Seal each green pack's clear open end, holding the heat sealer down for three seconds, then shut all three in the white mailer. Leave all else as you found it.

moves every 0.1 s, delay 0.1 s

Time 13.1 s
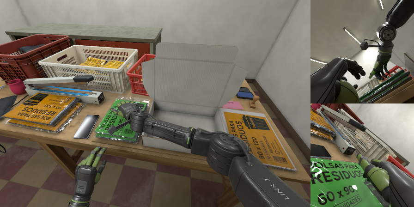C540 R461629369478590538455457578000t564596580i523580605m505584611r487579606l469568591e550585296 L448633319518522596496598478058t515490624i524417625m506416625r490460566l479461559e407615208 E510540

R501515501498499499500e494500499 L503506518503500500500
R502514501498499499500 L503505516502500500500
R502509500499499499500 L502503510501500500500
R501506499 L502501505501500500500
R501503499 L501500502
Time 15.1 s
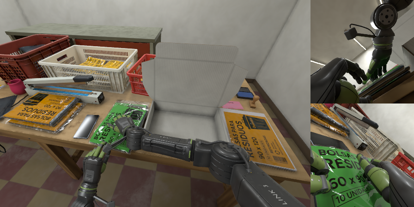C540 R458638352480592534452461578000t564596580i523581605m505584611r487578605l469568591e552592293 L449635328518517597497598483032t515478624i524431625m506431625r490460566l479461559e410621217 E510540

R497500480 L501495500t500495500i500505500m500505500
R498500485 L501495500t500495500i500505500m500505500
R499500490r500499501 L501496500t500495500i500505500m500505500
R500499495 L501496500t500495500i500505500m500505500
R501496498 L501496500t500495500i500505500m500505500
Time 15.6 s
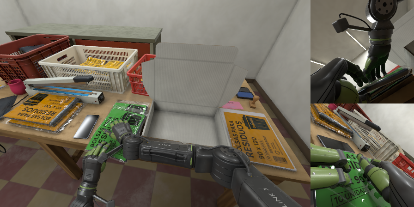C540 R457638345480592534451461578000t564596580i523581605m505584611r487578606l469568591e553595292 L449634329518517597497598483018t515472625i524439625m506439626r490460566l479461559e410621217 E510540

R503490500 L501496500t500495500i500505500m500506500
R505484500 L501497501t499494500i500505500m500506500
R505482500e506489506 L501497501t499494500i500506500m500506500
R505483500r500501500 L501497501t500493500i500506500m500506500
R504489500 L501497500t500492499i500507499m500506499
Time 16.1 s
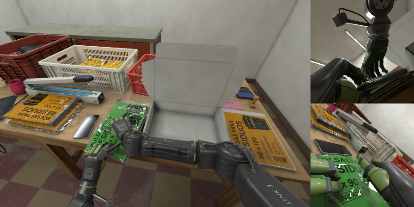C540 R458631345480592533451461578000t564596580i523580605m505584611r487577606l469568591e556592293 L449632329518517597497598483005t515466625i524446626m507446626r490460566l479461559e410621217 E510540

R502494500m500501500 Lt500491499i499507498m500507499
R501497500 Lt500493498i499504498m500504498
Lt501489497i498505498m499505497r500500499
Lt501484495i498507498m499507496r500500497l501500497
Lt501483494i498508497m499508496
